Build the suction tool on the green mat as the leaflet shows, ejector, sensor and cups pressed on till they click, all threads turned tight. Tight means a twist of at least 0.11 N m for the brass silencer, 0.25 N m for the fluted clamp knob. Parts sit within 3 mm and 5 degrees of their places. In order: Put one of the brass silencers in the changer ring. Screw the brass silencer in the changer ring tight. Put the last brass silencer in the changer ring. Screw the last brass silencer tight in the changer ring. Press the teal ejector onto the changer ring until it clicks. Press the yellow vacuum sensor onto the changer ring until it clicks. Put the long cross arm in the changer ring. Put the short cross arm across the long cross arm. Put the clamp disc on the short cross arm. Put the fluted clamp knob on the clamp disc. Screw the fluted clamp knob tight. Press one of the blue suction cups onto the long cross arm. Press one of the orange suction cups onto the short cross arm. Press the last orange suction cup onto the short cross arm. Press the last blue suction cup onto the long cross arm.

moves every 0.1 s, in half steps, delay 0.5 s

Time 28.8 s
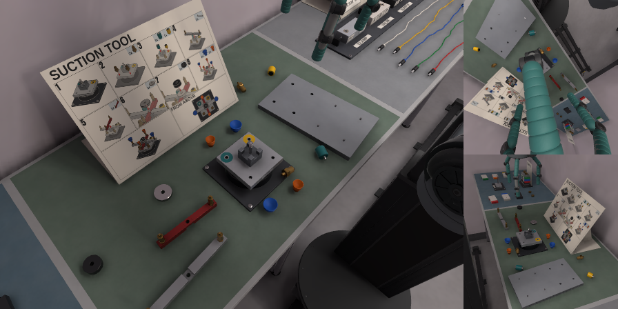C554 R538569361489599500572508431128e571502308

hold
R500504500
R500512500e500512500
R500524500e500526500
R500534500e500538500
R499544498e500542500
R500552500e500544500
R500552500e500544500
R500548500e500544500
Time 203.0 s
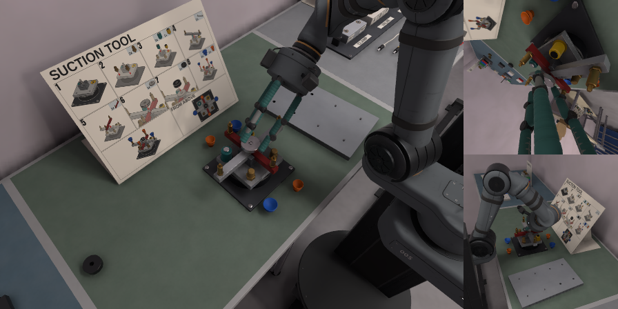C554 R514634357448564444543577548049e574550359

hold
hold
hold
hold
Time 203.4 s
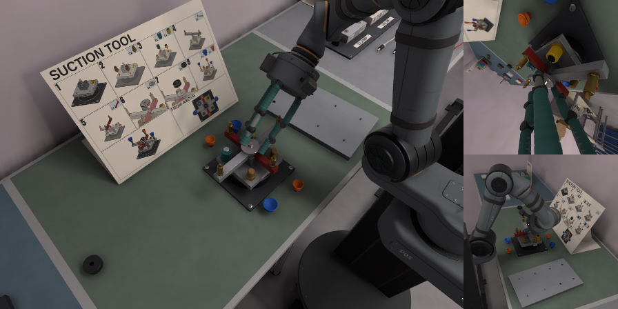C554 R514636357448564444543577547049e574551360

hold
R500500500500500500510
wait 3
R500500500
hold
hold
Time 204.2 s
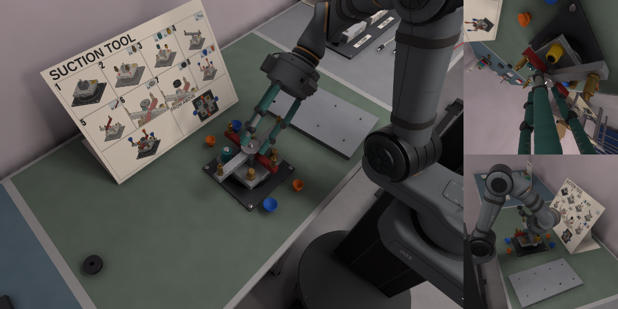C554 R514636357447564444542577547055e574551360

R502492501
R501482502
R495472497
R485468490498502501516
R464474475498504501500
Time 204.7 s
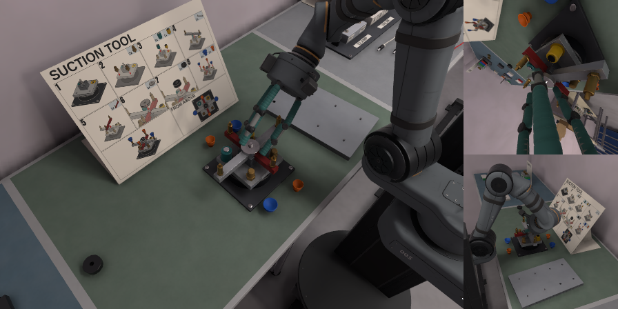C554 R514636357447564444542577547059e574551360

R443482460500504500500
R425490447500506500500
R416496439499506502500
R413500435499508502500
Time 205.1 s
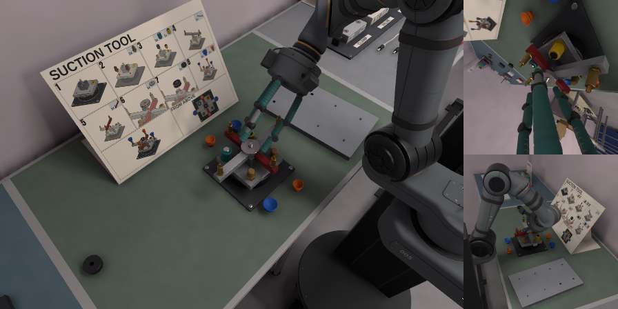C554 R514631357447564444543577547059e575550356

R414500437501508502500
R414500437501508502500
R414500437499508502500
R414500437499510502500
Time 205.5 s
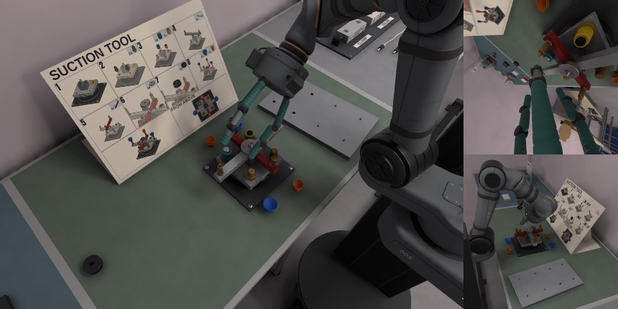C554 R501628347445563445544577545075e569549348

R412500438501510502500
R414500437501508502500
R414500437499508504500
R415504441499508504500
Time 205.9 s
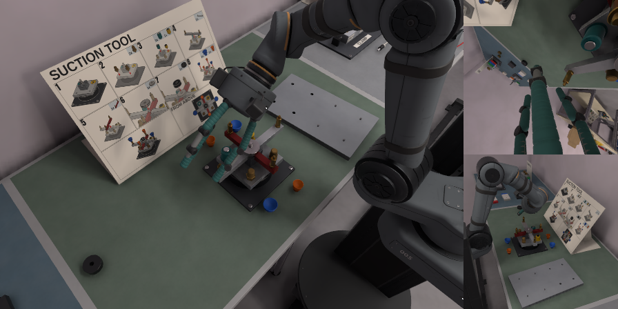C554 R480628331442562447546578542075e560550339

R417510442501508502500
R425528447501508502500
R434546452501508504500
R445564461501508504500
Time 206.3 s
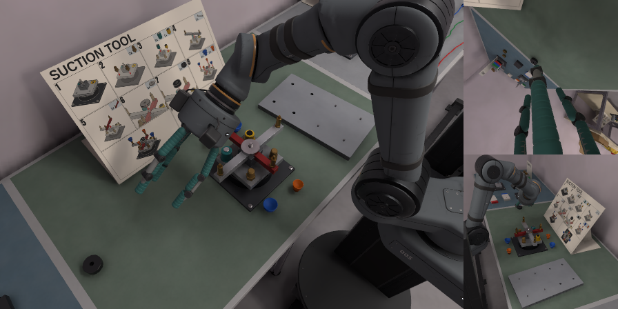C554 R461628317439561450547579539075e550552331

R454576469
R465574479501504502500
R473562487
R486540494
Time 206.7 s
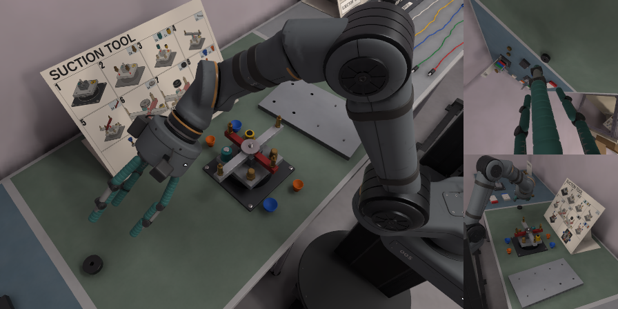C554 R446632307437561452548580537075e538558324

R493524498
hold
hold
hold
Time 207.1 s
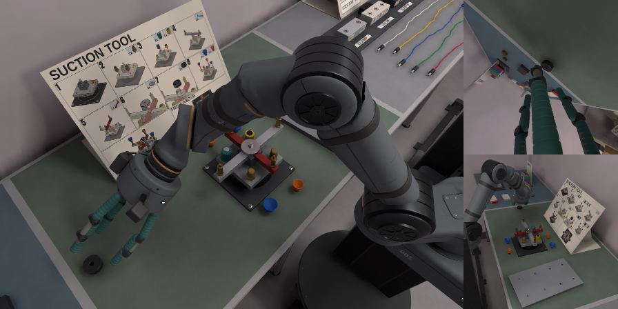C554 R437646300435560453548580535075e527566322

hold
R500502500
hold
hold
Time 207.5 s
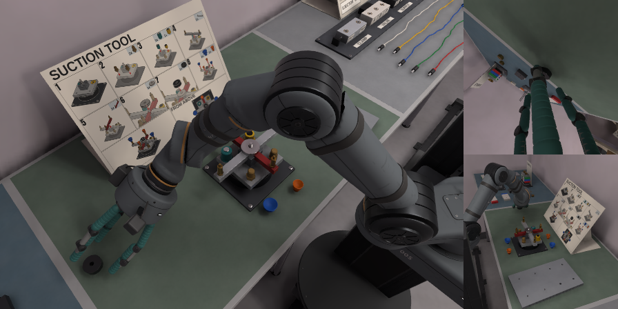C554 R435651299434559454548581535075e525568321

hold
R496504499498500501483
R491508496
R483516492
R480520487
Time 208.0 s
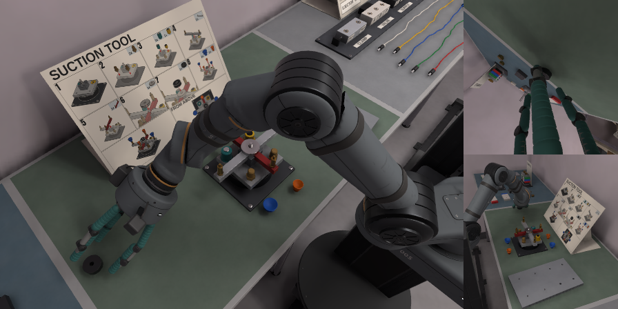C554 R435651299434559454548580535075e525568321

R480522487500502500500
R483520490
R488514495
R495506497
R498502499
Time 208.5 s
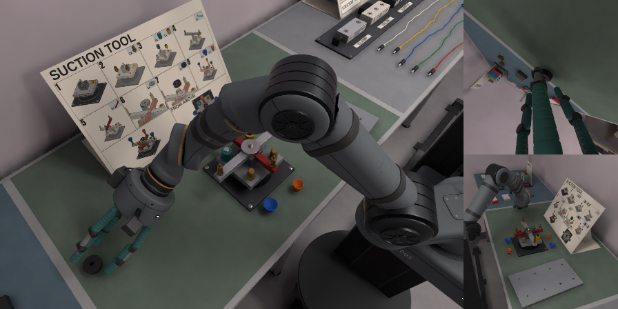C554 R432654297434559453548581535058e522571321

hold
hold
R500500500500500500460
R500500500500500500460
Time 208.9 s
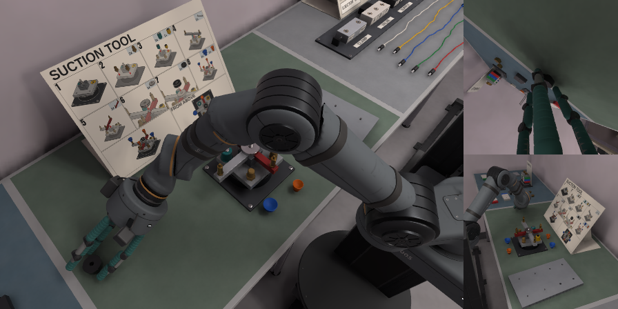C554 R429657296434559454548581534058e520574320

R500500500500500500460
R500500500500500500460
R500500500500500500460
R500500500500500500460
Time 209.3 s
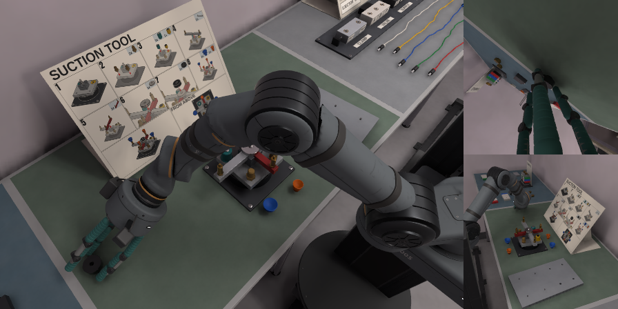C554 R429657296434559454548581534057e520574320

R500500500500500500460
hold
hold
hold
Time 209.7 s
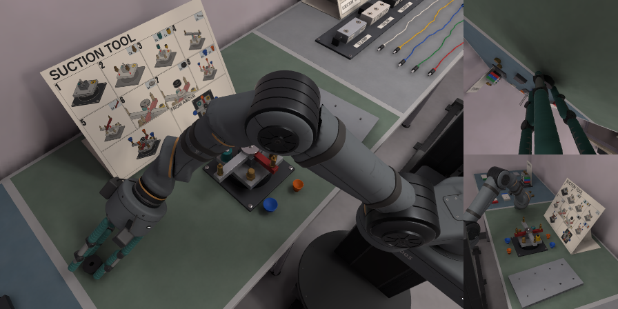C554 R429657296434559454548581534044e520574320

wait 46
R500490500
R502478501
R510458506
R515436510
R523418514
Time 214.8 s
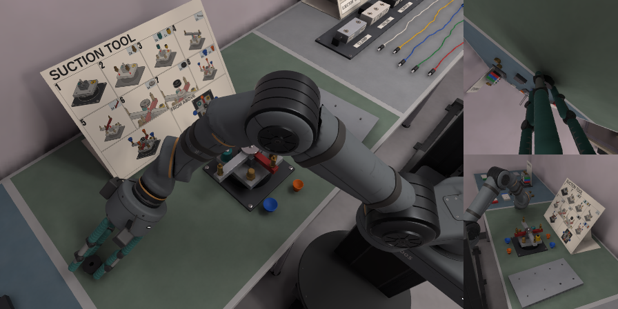C554 R429657296434559454548581534044e520574320

R528408519
R534404524
R539410528e561456518
R550428536
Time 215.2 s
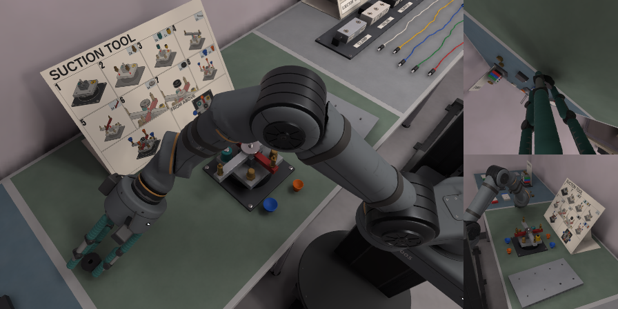C554 R431648297433559454548581534044e524568320

R561450545
R573474552
R583490559
R589498564
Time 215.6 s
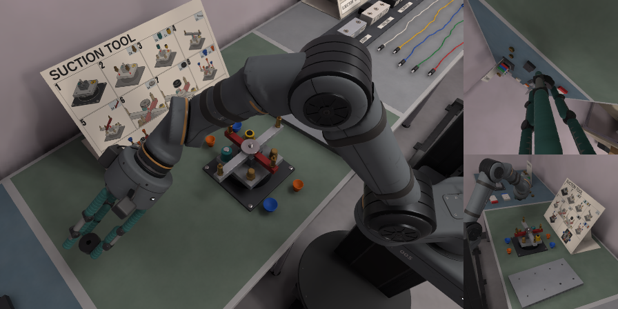C554 R437631301433559455548581534044e537558321

R591502564
R589502564
R589502564
R591502564
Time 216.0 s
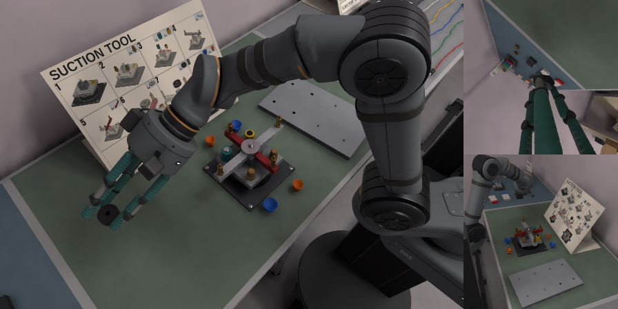C554 R451622311433559455548581534044e551552326

R591502564
R589502564
R589504566
R589502566
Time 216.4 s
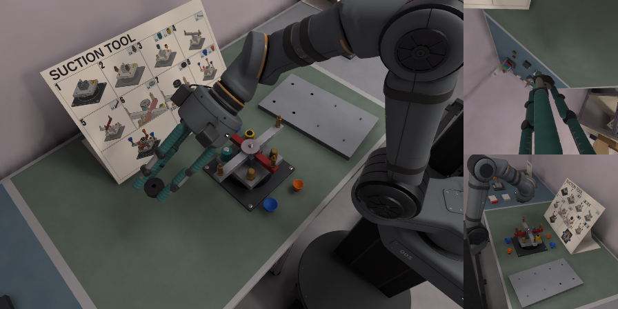C554 R471622325433559455548581534044e563548331

R589502564
R583506558
R572510550498498499500e532500547
R552516537
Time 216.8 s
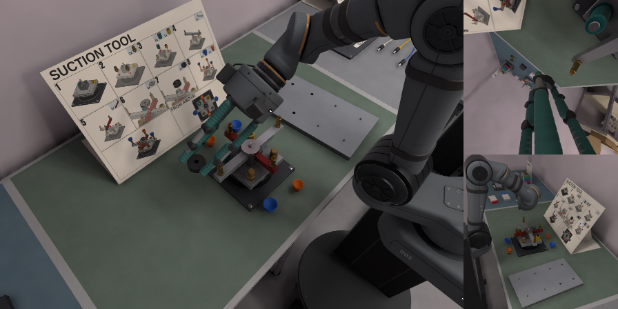C554 R490622339433559455548580535044e573547336

R532520526
R513520511
R505516503
hold
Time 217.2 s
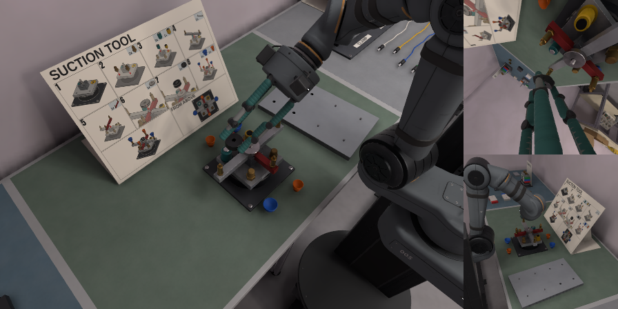C554 R508623352434560455549580535044e581547344

R500502500
hold
hold
R500500500
